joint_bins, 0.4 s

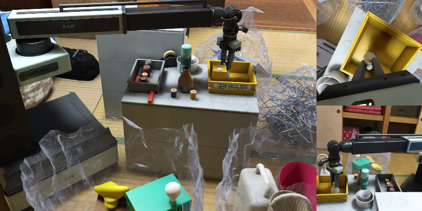R joints 30 347 0 -90 -30, 801 -433 545, 0 0 -100, -1 -100 0, 27. Torso joints 301. Camera -307 -1369 1343, 48 65 -59, 80 -60 0

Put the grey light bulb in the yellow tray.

128 127 128 128 128 125 129
